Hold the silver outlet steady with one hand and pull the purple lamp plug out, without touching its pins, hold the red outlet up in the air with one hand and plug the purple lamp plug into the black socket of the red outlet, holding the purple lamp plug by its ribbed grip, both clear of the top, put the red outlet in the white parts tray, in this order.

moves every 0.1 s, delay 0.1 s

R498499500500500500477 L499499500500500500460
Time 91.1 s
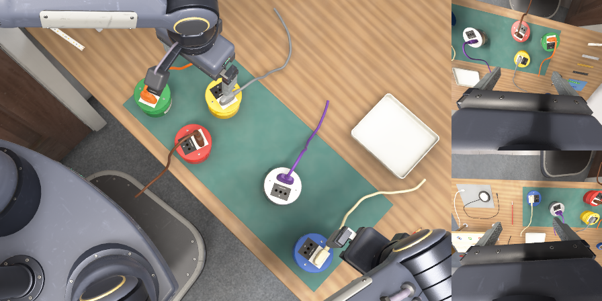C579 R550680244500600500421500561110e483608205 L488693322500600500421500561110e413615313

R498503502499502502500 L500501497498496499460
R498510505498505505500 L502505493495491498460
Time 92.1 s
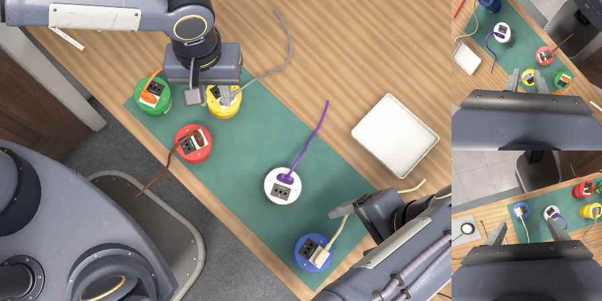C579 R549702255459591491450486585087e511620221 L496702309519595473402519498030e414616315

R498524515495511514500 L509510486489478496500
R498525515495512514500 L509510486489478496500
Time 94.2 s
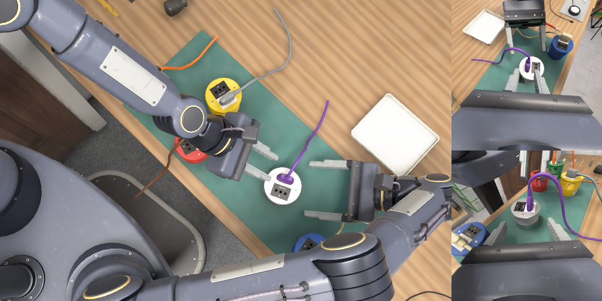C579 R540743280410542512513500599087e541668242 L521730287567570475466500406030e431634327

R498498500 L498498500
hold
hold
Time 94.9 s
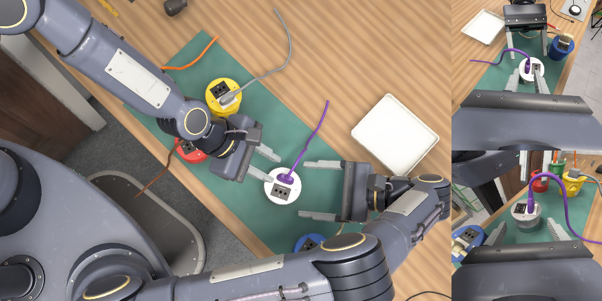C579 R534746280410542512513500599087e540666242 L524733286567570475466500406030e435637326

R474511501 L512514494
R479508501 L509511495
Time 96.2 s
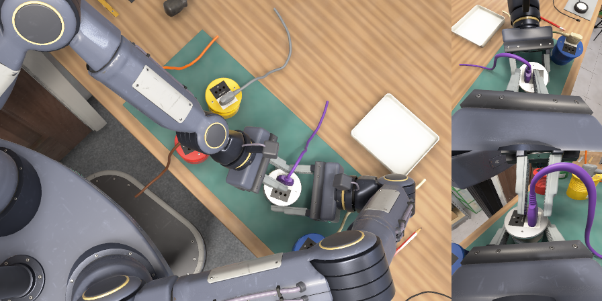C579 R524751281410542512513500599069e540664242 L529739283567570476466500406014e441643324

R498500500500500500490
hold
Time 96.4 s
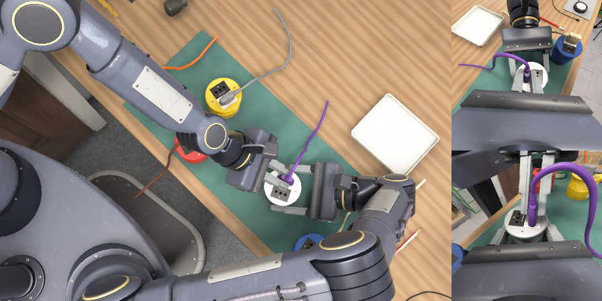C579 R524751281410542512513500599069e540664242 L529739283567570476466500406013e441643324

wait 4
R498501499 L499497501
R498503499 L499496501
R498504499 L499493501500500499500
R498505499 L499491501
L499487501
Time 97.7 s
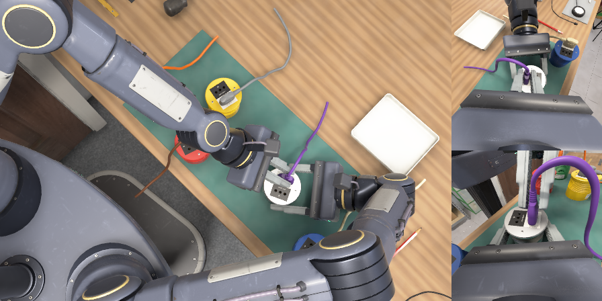C579 R524751281410542512513500599069e540665242 L529734283568569476466500406015e438638321

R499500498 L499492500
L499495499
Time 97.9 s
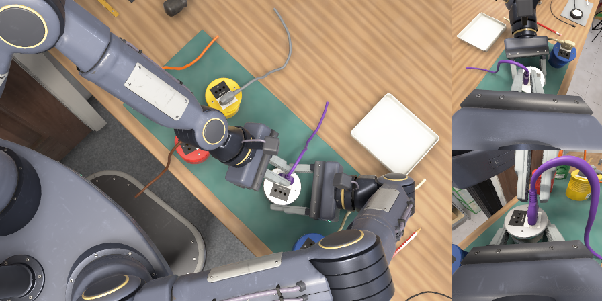C579 R524751281410542512513500599069e540664242 L529732283568569475466500406009e438637320

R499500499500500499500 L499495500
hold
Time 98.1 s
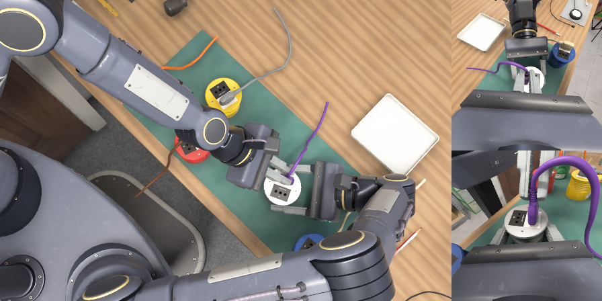C579 R524750281410542512513500599069e540664242 L529732283567570475466500406008e438636320

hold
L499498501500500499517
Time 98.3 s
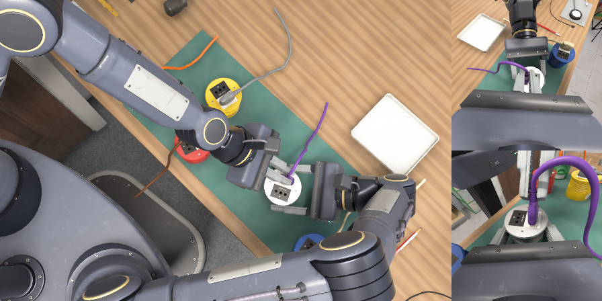C579 R524750281410542512513500599069e540664242 L529732283568570475466500406008e438636320

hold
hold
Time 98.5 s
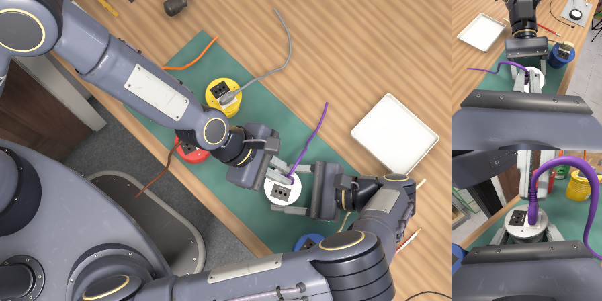C579 R524750281410542512513500599069e540664242 L529732283568569475466500406008e438636320

L498498500
hold
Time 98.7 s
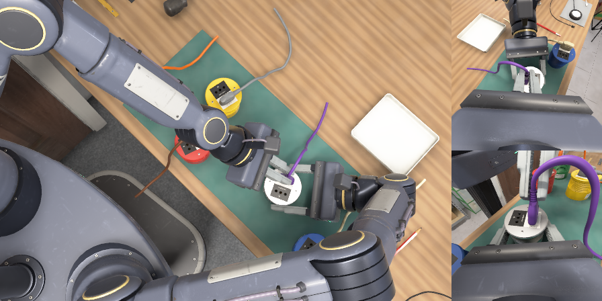C579 R524751281410542512513500599069e540664242 L530731283568569476466500406018e438636320

L498502499
L499507499
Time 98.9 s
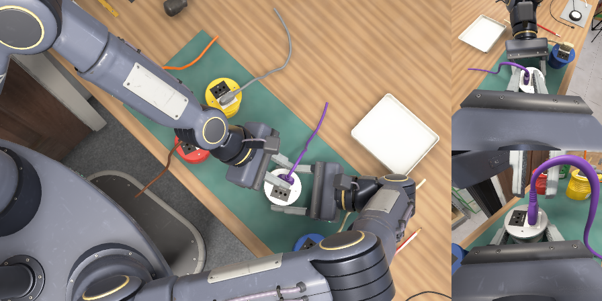C579 R524751281410542512513500599069e540664242 L529731283568569476466500406025e438637321

L498511499
L498512499
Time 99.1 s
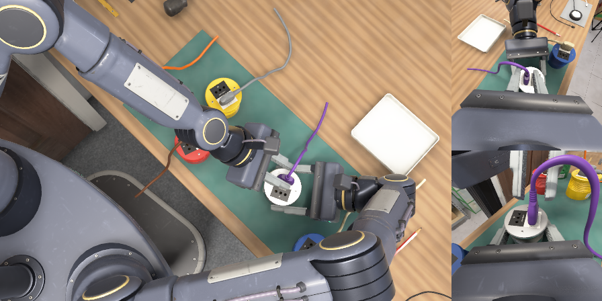C579 R524751281410542512513500599069e540664242 L530733283568569476466500406025e439639322

L499511499
L499507499
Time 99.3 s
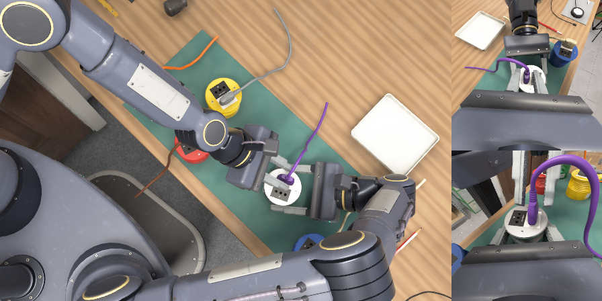C579 R524751281410542512513500599069e540664242 L529736283568569475466500406025e440642324

hold
L498500499
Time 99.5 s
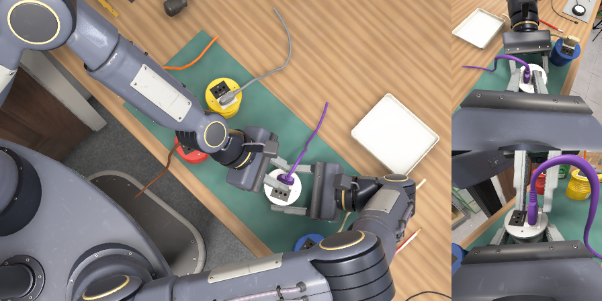C579 R524751281410542512513500599069e540664242 L530737283568569476466500406025e440642324

L498500500
L498499500500500500474
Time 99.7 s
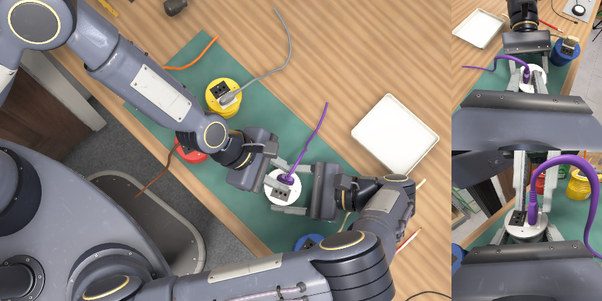C579 R524751281410542512513500599069e540664242 L529738283568569476466500406025e440642325

L499499500
hold
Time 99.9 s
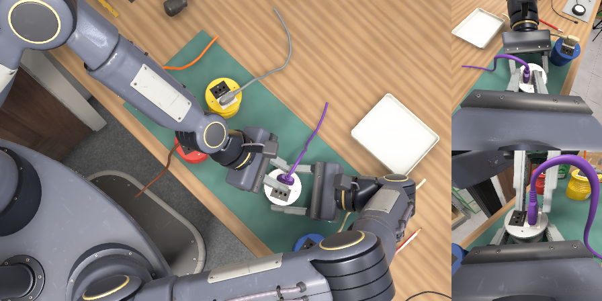C579 R524751281410542512513500599069e540664242 L529737283568569476466500406025e440642324

hold
hold
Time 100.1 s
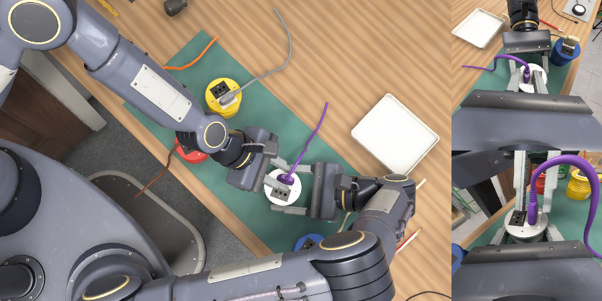C579 R524751281410542512513500599069e540664242 L529738283568569476466500406016e440642324

hold
hold
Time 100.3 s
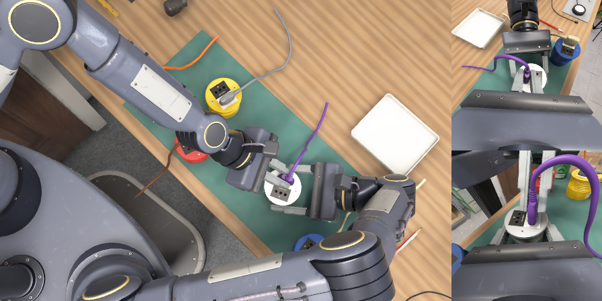C579 R524751281410542512513500599069e540664242 L529738283568569476466500406013e440642324

hold
R498501499 L499498500
R498503499 L499497500
R498504499 L499495500
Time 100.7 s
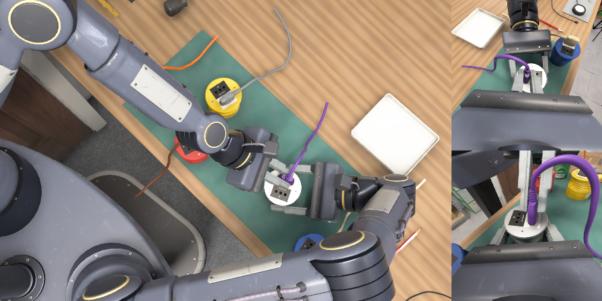C579 R524751281410542512513500599069e540664242 L530738283568569476466500406013e440642324

R498505499 L498493500
L498490500
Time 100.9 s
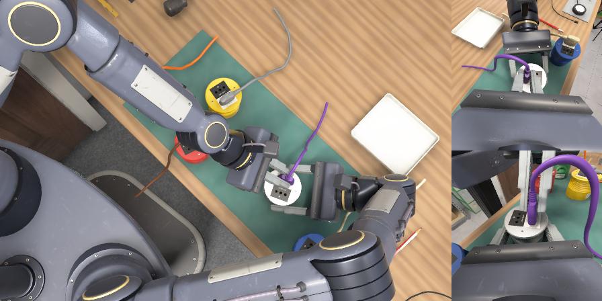C579 R524751281410542512513500599069e540665242 L530737283568569476466500406013e440641323

R498504499 L498489500
R498502499 L499490500500500500500
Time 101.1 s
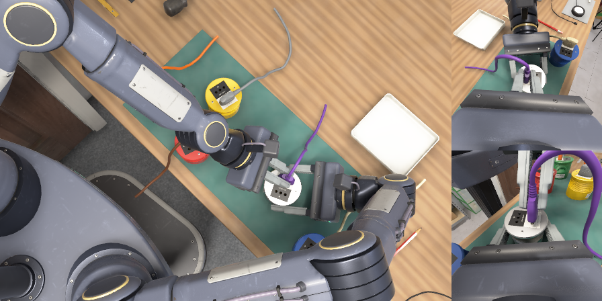C579 R524751281410542512513500599069e540665242 L530735283568569476466500406013e439640323

R498501499 L499492500
R498500499 L499492500
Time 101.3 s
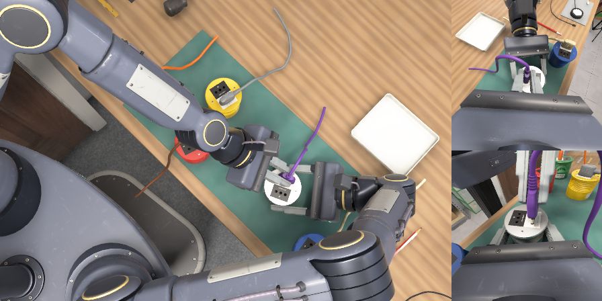C579 R524751281410542512513500599069e540664242 L530733283568569476466500406013e439638321

L498492500
L498495499
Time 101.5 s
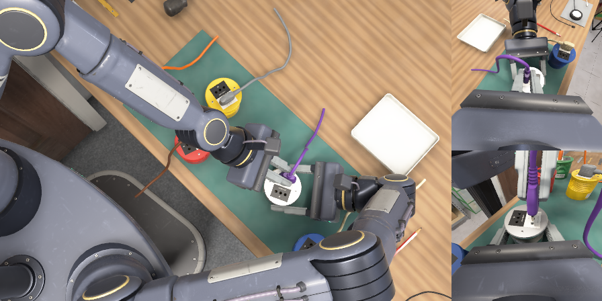C579 R524751281410542512513500599069e540664242 L530731283568569476466500406013e438636320

hold
hold
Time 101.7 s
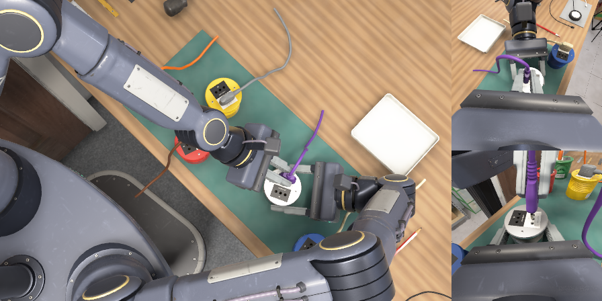C579 R524751281410542512513500599069e540664242 L530731283568569476466500406013e438636319

hold
R498500499500500499518 L495487504500502500500
L490474509500504500500
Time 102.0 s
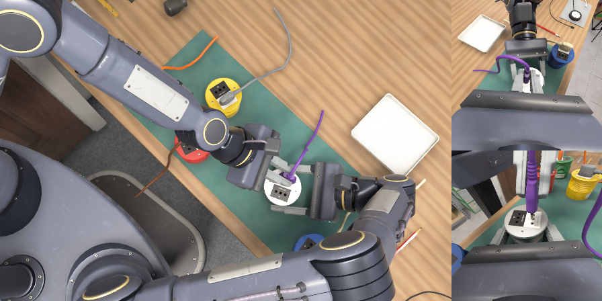C579 R524751281410542512513500599069e540664242 L529731283568569475466500406013e436634319

L485464515500507500500
L482460519500510500500e470475500
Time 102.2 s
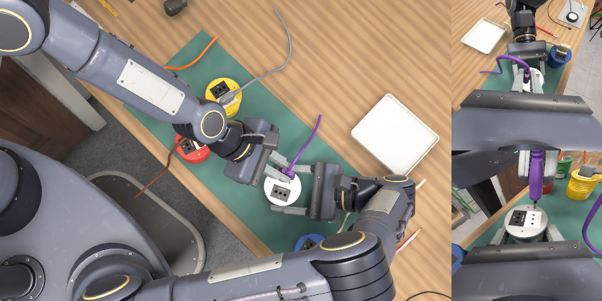C579 R524751280410542512514500599079e540664242 L527724285567569473462500407013e431628318

L476463525500513500500
R500498500 L471470531500515500500
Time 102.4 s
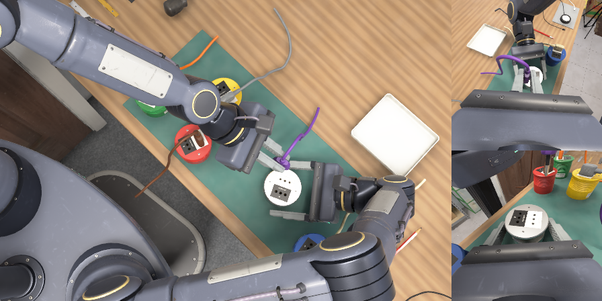C579 R524751280410542512513500599087e540664242 L523715290564569467455500411013e423623319

R503497500 L469476534500517500500
R509495499 L468478535500518500500
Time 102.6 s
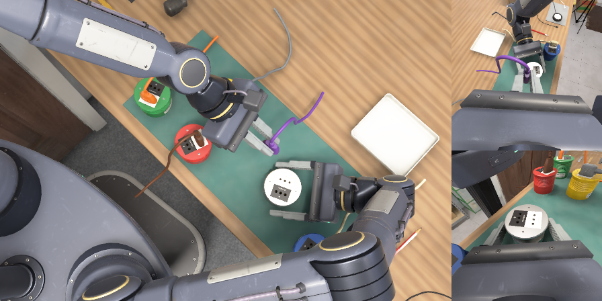C579 R524751280410542512513500599087e540664242 L517709297560569460445500417013e416622324

R517491497 L467480536500518500500
R524486496 L466481535500518500500
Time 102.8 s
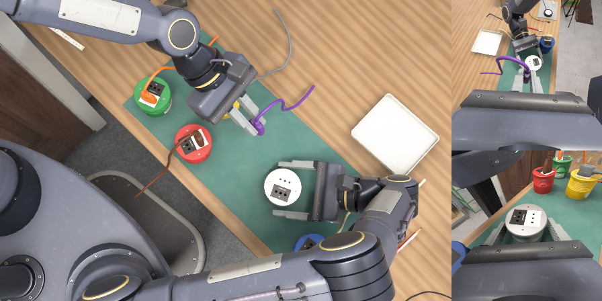C579 R527749280410543512513500599087e540664242 L510705305554569453434500425013e411621328

R531478495 L466480537500518500500
R529473497 L466481536500518500500
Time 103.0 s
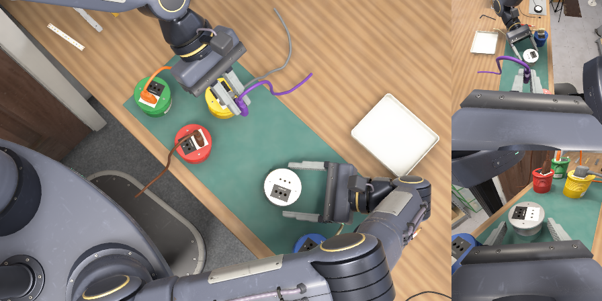C579 R533746279410543512513500599087e540665241 L503700312548569446425500434013e406621331

R507473504499502499500 L465481537500519501500
R480478513499504497500 L467481535499518501500
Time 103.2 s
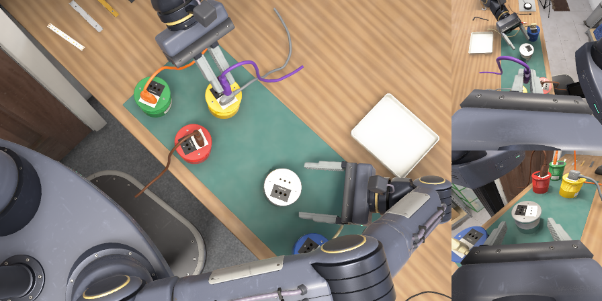C579 R539740279411543513514500599087e539662240 L495696321540569440416500445013e404622333

R464484517499504496500 L472484530499515500500
R457490519499505496500 L478488524500511500500
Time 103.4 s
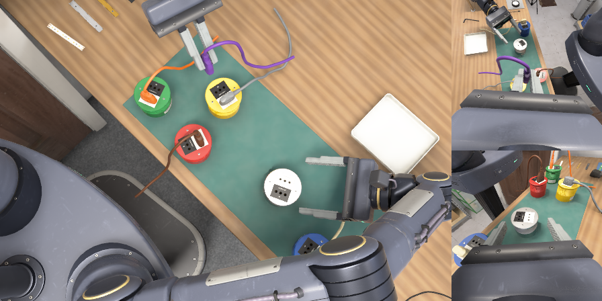C579 R533736283412546515517500599087e536654240 L488692328532569435410500456013e403624336

R456493519499505496500 L487494513500506500500
R455493519499505495500
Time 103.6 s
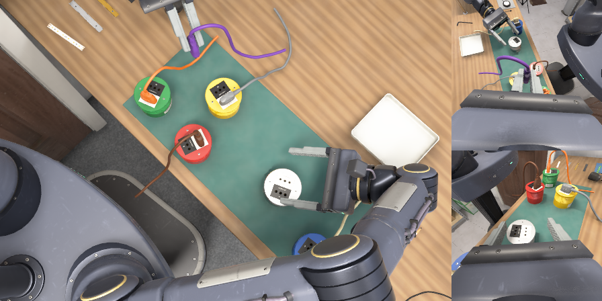C579 R523734287414548518521501598087e533647240 L485690333527569433407500462013e403625337

R455493519499505495500
R455494519499505496500e486480500
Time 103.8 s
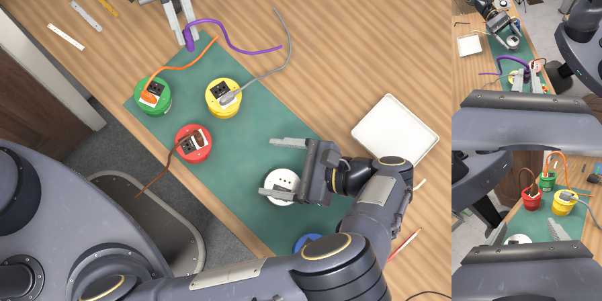C579 R513733291417552521524501597087e529641240 L484690333526569433407500463013e403625337

R458503518500504496500
R462513515500503497500
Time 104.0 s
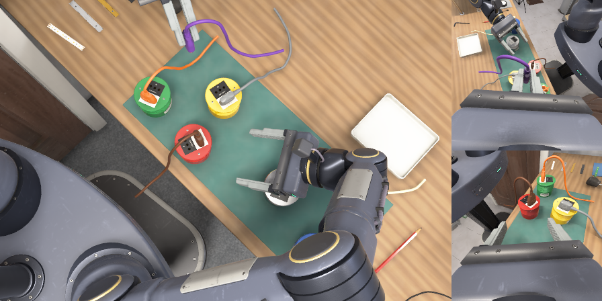C579 R504732295419554523528501596087e527638241 L484690333526569433407500463013e403625337

R471521511500502498500
R484523505
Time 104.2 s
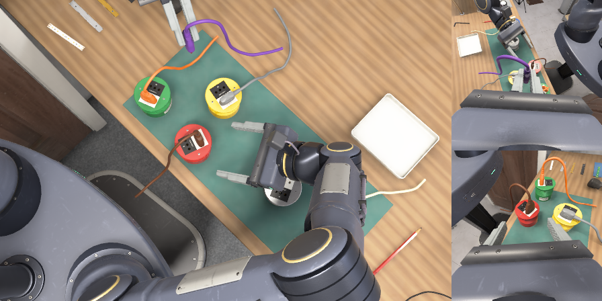C579 R496736299421556525530500596087e527639243 L484690333526569433407500463013e403625337

R493515502
R498504500
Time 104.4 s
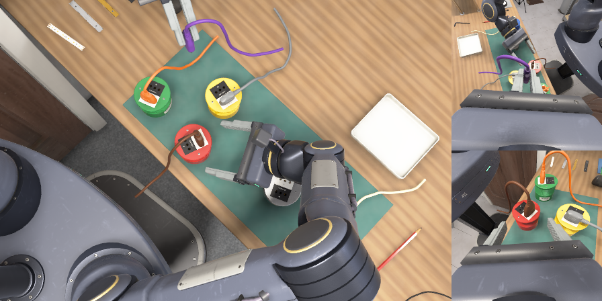C579 R494741299421556525530500595087e528642245 L484690333526569433407500463013e403625337

hold
hold
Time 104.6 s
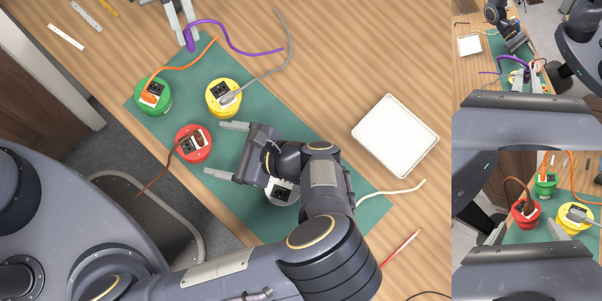C579 R493741299421556525530500595087e528642245 L484690333526569433407500463013e403625337

R487508503
R476517507
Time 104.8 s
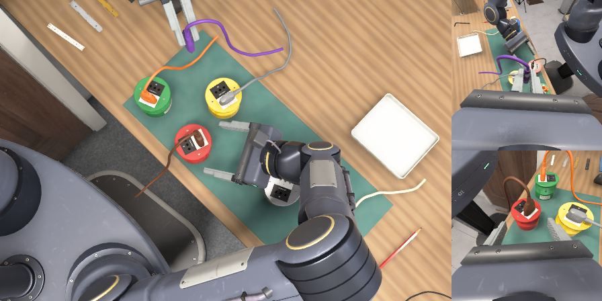C579 R493742300421556525530500595087e528642246 L484690333527569433407500463013e403625337

R473518508
R477515506
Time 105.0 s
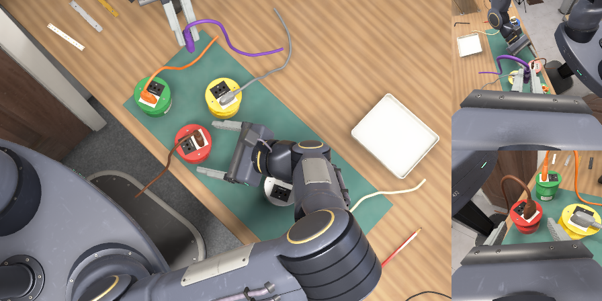C579 R487746302421556525530500595087e529645249 L484690333526569433407500463013e403625337

R481513504
R487509504
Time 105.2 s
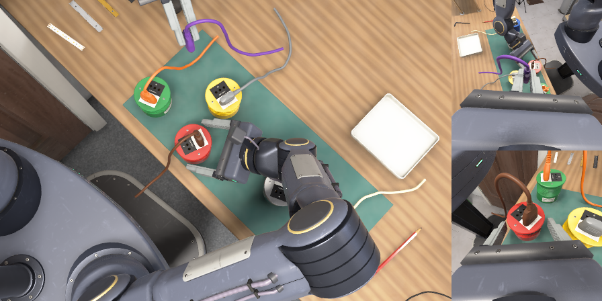C579 R482749303421556525530500595087e530648251 L484690333526569433407500463013e403625337

R492504502
hold
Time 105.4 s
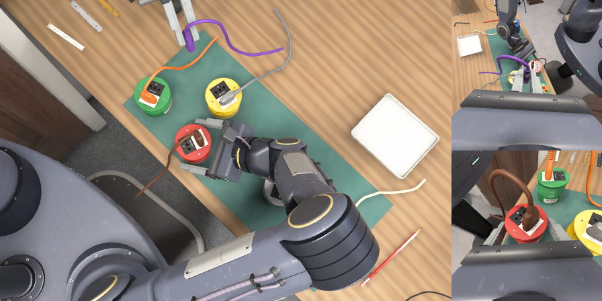C579 R480751304421556525530500595087e530649252 L484690333526569433407500463013e403625337

hold
hold
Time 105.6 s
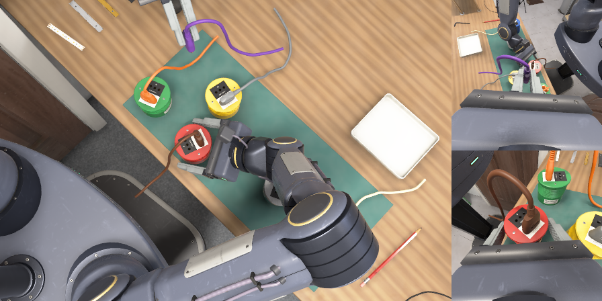C579 R480751304421556525530500595087e530649252 L484690333526569433407500463013e403625337

R500500499500500500460
R500500500500500500460
R499500500500500500460
R499499499
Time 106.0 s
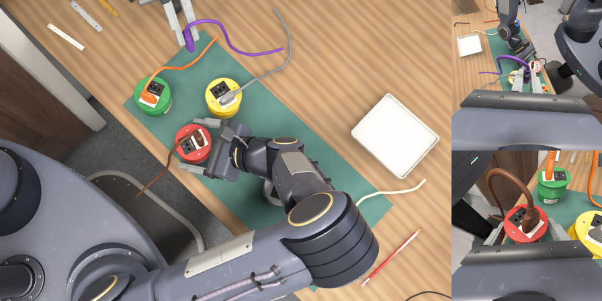C579 R480751304421556525530500595078e530649253 L484690333526569433407500463013e403625337

R499499499500500500460
R499499500500500500490
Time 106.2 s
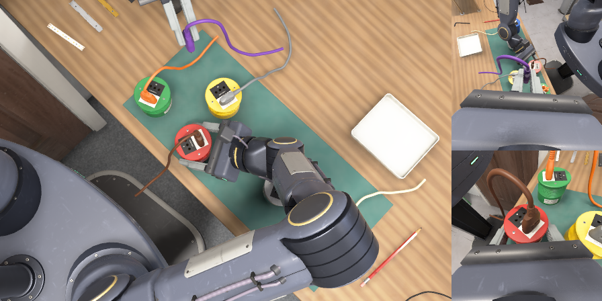C579 R480751304421556525530500595069e530649252 L484690333526569433407500463013e403625337

R499499500500500500490
R499499499500500500490
